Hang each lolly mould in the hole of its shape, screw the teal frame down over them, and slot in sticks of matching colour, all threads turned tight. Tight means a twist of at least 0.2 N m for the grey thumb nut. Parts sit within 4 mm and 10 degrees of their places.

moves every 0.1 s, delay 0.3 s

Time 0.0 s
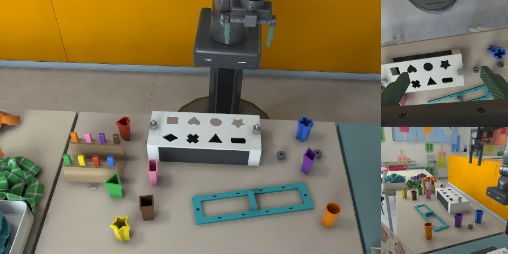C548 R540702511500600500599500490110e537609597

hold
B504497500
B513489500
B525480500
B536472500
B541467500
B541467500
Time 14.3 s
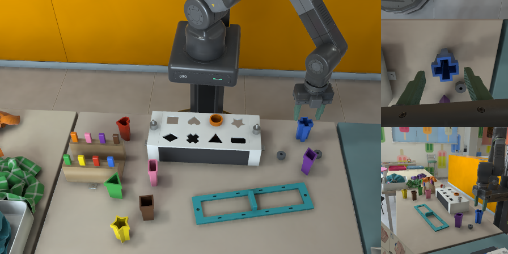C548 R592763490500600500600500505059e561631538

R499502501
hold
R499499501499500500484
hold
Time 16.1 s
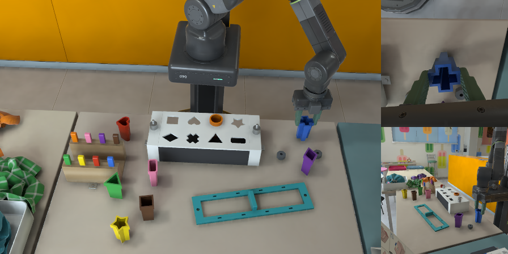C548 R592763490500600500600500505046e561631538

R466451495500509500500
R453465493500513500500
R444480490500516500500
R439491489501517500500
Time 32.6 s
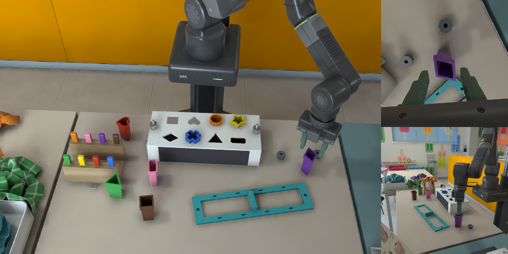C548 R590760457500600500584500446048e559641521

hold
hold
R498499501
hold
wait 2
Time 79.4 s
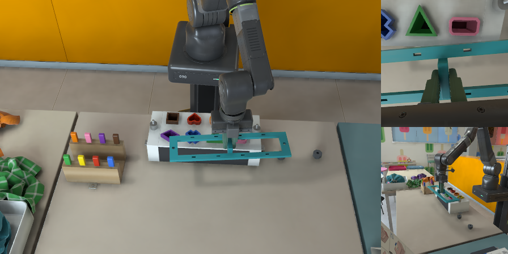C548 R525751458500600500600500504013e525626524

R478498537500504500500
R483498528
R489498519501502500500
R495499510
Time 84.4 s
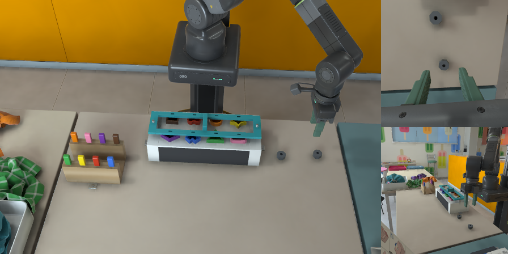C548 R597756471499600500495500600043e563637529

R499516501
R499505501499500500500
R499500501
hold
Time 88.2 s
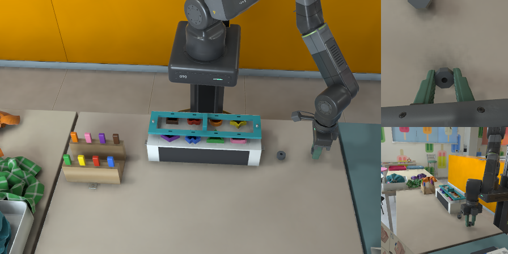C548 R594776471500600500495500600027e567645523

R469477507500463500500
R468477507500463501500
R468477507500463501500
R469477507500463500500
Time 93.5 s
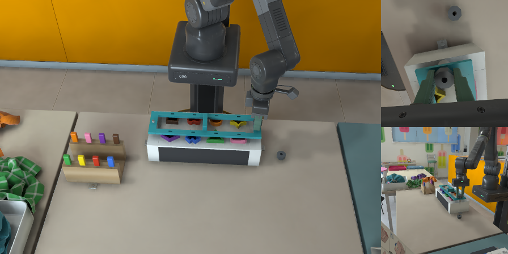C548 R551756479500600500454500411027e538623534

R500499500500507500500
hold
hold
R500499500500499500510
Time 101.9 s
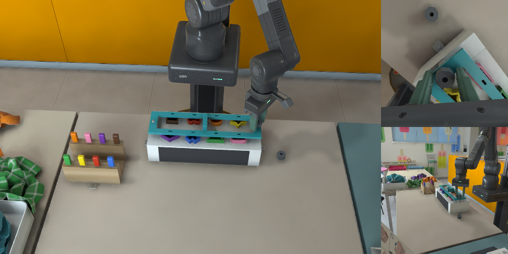C548 R551756479500600500453500412036e538624534

R500499501500444500500
R500499501500445499500
R499499501500445499500
R499499501500444500500
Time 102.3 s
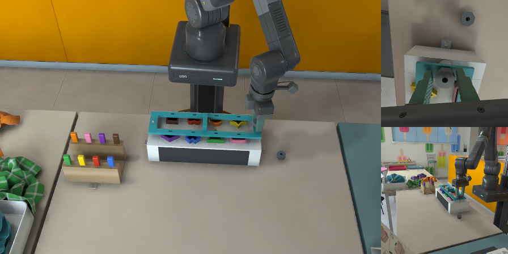C548 R551756479500600500545500411036e538624534

R499499501500444500500
R499500501500444500500
R499500501500444500500
R500499501500445500500
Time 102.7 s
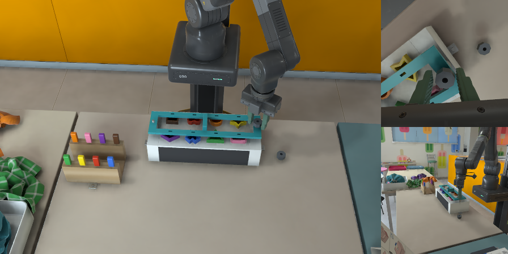C548 R551756479500600500597500474036e538623534

R500499501500445500500
R499499501500444500500
R499500501500444500500
R499500500500444500500
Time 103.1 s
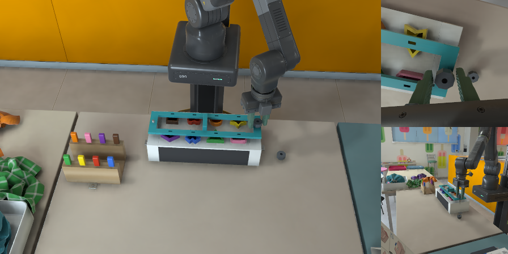C548 R551756479500600500584500555036e538623534

R499499500500444500500
R499499501500445500500
R500499501500445499500
R500499501500444499500
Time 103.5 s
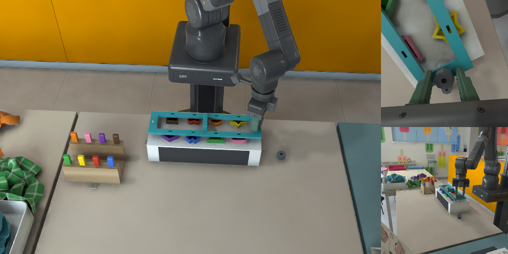C548 R551756479500600500514500599036e538624534

R499499501500444500500
R499500501500444500500
R499500501500444500500
R499499501500445500500
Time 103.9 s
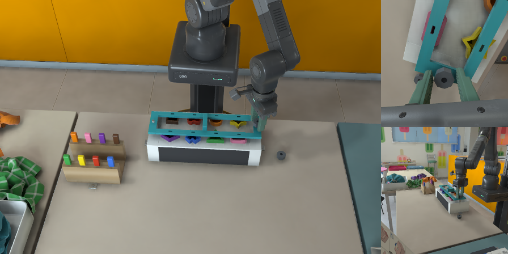C548 R551756479500600500444500583036e538623534

R500499501500448500500
R500499501500468499500
R499500501500489499486
hold
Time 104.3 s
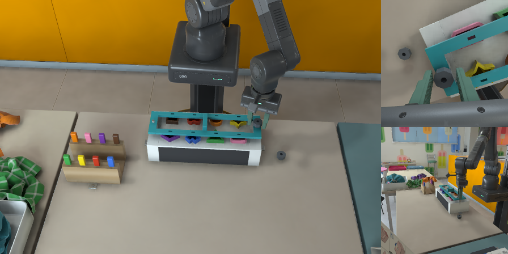C548 R551756479499600500401499515036e538624534

hold
hold
R499499500499504500500
R499499500499523500500
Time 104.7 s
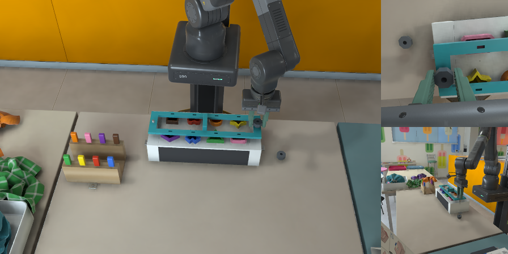C548 R551756479500600501400500505027e538624533

R499499501500544501493
R499499501500554501504
R499499501500556501500
R498499501500556501500
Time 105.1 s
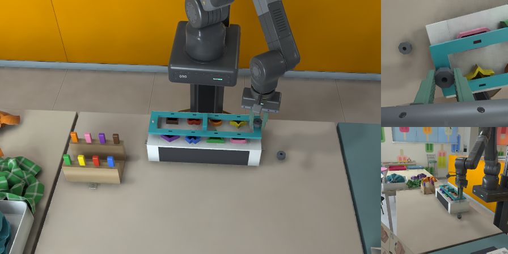C548 R551756479501600500412500548027e538624533

R498499501500556501500
R498499501500556501500
R498499501500555501500
R498499501501555501500
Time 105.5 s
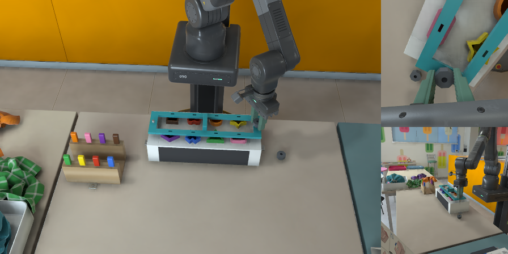C548 R551756479501600500478500598027e538624534

R498499502501556501500
R498499502501556501500
R498499502501556500500
R498499502501556500500
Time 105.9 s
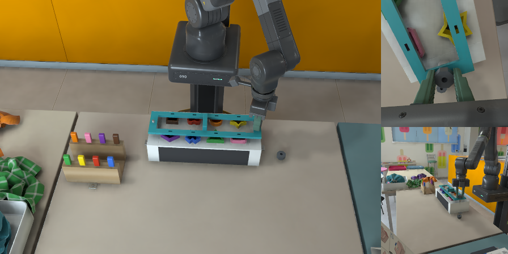C548 R551756479500600499549500587027e538624534

R498499502501556500500
R498499503501556500500
R499499503501555500500
R499499503501555500500
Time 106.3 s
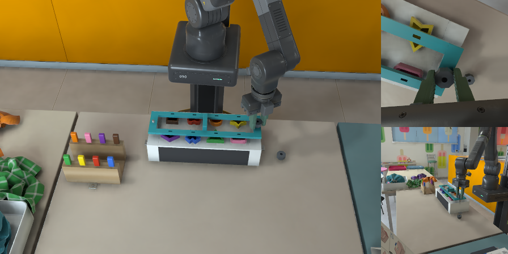C548 R551756479500600499598500521027e538624534

R499499503501556500500
R499499502500556499500
R499499502500556499500
R500499502500556499500
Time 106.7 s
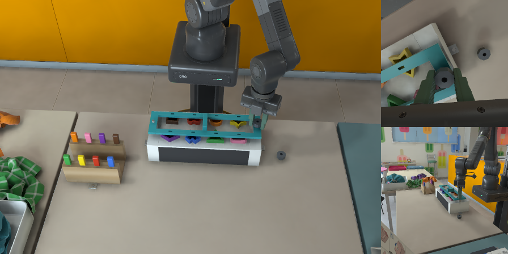C548 R551756479500600500574500432027e538624533

R500499502500556499500
R500499502500556499500
R500499502500555500500
R500499501500555500500
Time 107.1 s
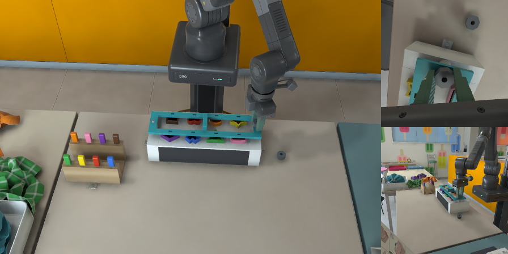C548 R550756479500600500509500400027e538624533

R500499501500552500500
R500499501499533500500
hold
hold
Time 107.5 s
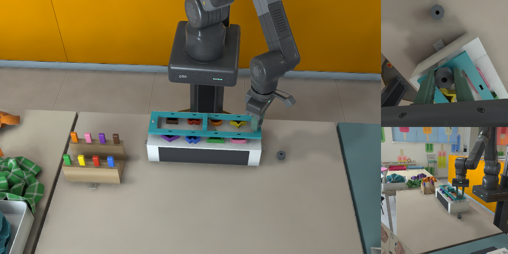C548 R551756479500600500429500430027e538624533

hold
R500499501500500500510
R500499501500500500509
hold
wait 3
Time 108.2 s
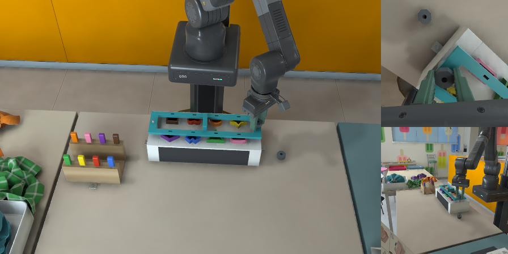C548 R551756479500600500426500433027e538624533

hold
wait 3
R499499501500487500500
R499499501500465500500
R499500501500450499500
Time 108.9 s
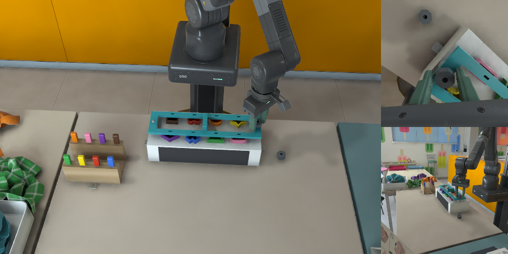C548 R551756479500600500426500433036e538624533

R499500501500445499500
R499499500500444500500
R499499500499444500500
R499499501500445500500
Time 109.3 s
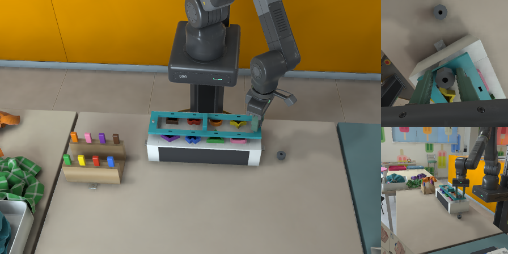C548 R551756479500600500483500401036e538624533

R499499502500445500500
R500500501500444500500
R500500501500444500500
R499499501500444500500
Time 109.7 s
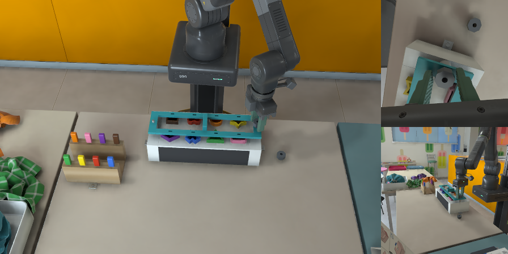C548 R551756479500600500562500422036e538624534

R499499501500444500500
R499499501500445500500
R499500501501445500500
R499500501501444500500
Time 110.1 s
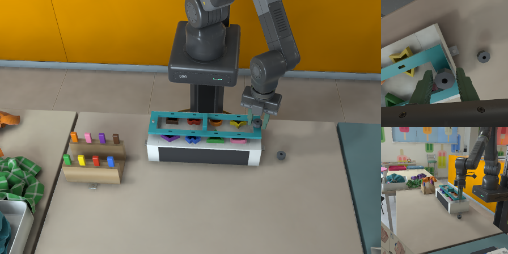C548 R551756479500600500599500485036e538624534

R500499500500444500500
R500499500500444500500
R499499501500444500500
R499499501500444499500
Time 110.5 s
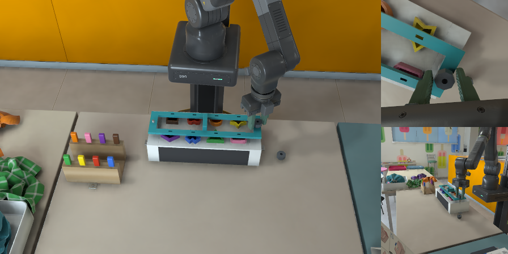C548 R551756479500600500570500571036e538624533

R499499501500445499500
R499500501500445500500
R499500501500444500500
R500499501500444500500
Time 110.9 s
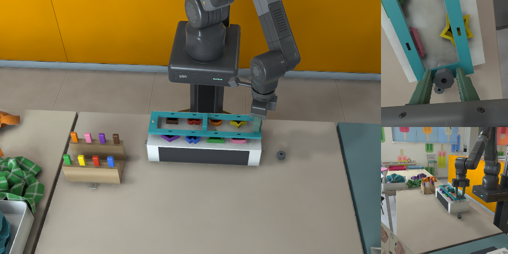C548 R551756479500600500493500600036e538624533

R500499501500444500500
R499499501500444499500
R499499501500445499500
R499499500499457500500
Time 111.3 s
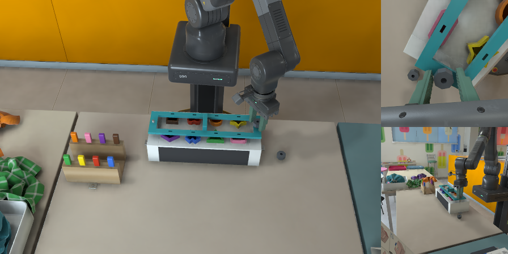C548 R551756479500600500427499569036e539624533

R500500501499479500500
R500500501500495500486
hold
hold
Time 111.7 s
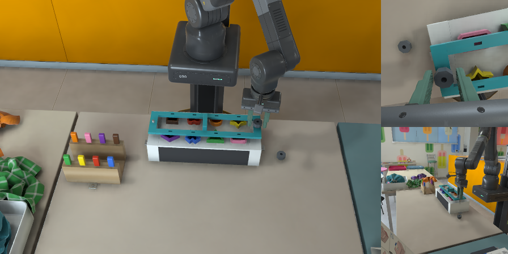C548 R551756479500600500400500505036e538624534

R499499501
hold
hold
R499499501500508500493
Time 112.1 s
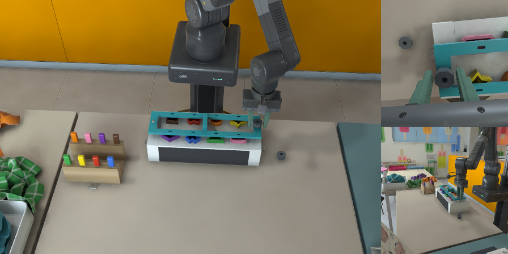C548 R551756479500600500400500505027e538624533

R499499501500521500504
R499499501500535500500
R499499501500547500500
R499499501500553500500
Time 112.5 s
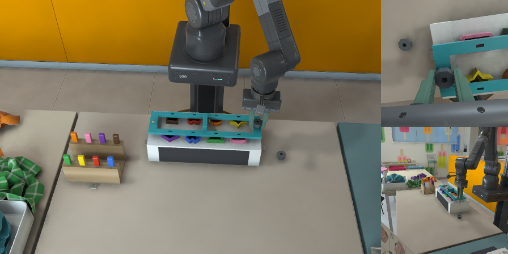C548 R551756479500600500402500520027e538624533

R499499501500555500500
R499499501500556500500
R498499501500556500500
R498499501500551500500
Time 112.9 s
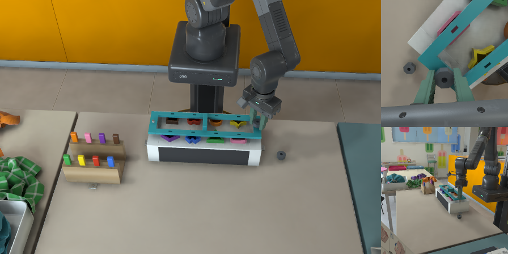C548 R551756479500600500443500582027e538624533

R498499501500542500500
R498499502500528500500
R498499502500512500500
hold
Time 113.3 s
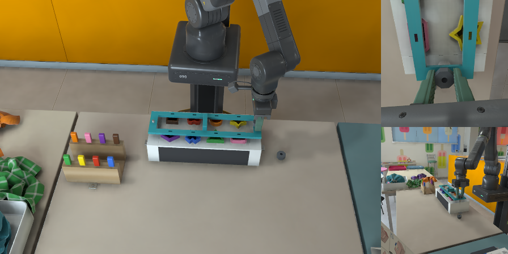C548 R551757479500600500519500598027e538624533

hold
R498499502500511500500
R498499502500522500500
R498499502500532501500
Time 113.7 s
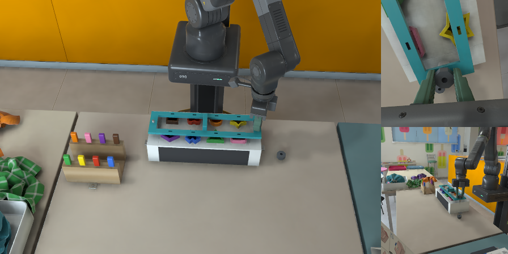C548 R551757479500600500527500596027e538624533

R498499502500538501500
R498499502500535500500
R498499502500529500500
R499499502500518500500
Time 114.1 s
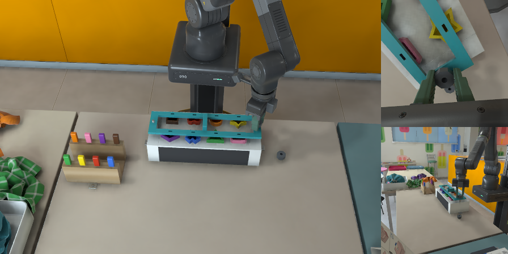C548 R551757479500600500567500574027e538624533

hold
hold
R499499502500504500511
hold
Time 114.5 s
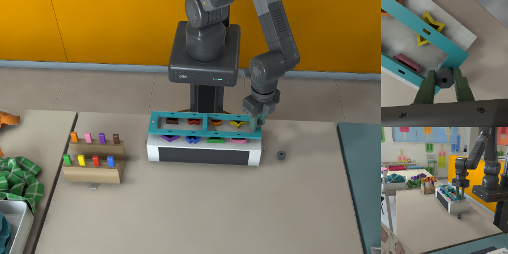C548 R551757479500600500579500561027e538624533

hold
hold
R499498501
R499491501
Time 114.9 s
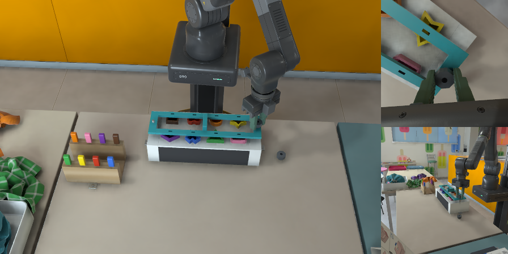C548 R551756479500600500581500559038e538624533

R499483500500500500500
R501477500500497500500
R505477498500492500506
R511493495500481500500
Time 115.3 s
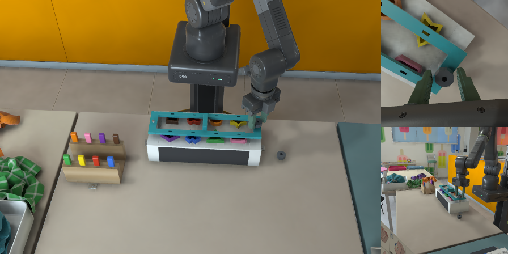C548 R551752479500600500581500559038e537622536

R516512492500471500500
R520522489500465500500
R521524488500463500500
R521525489500462500500
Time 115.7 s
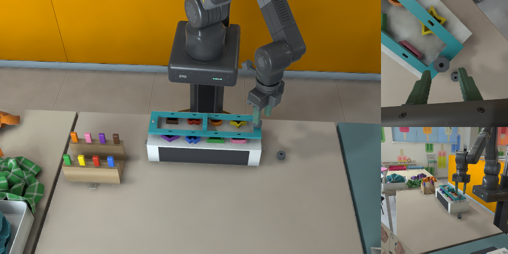C548 R555750477500600500563500578044e538622536

R521526489500462500500
R520527490500464500500
R518528491500467499500
R512524494500477499500
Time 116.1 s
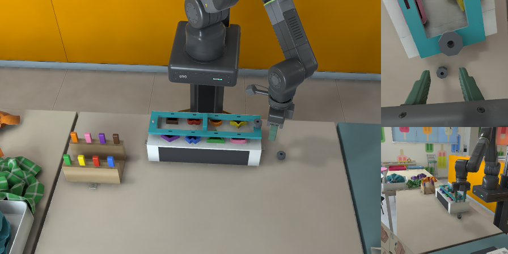C548 R565761472499600500510500599044e548631527

R506518497499489499500
R502509500499496500500
hold
hold
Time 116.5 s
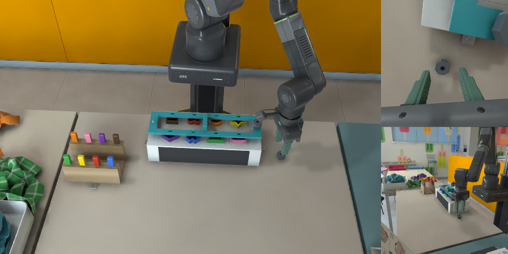C548 R571773469500600500475500597044e554638520

hold
R499501500500495499500
R500504500500489499500
R501508500500480500500
R501511501499474500500
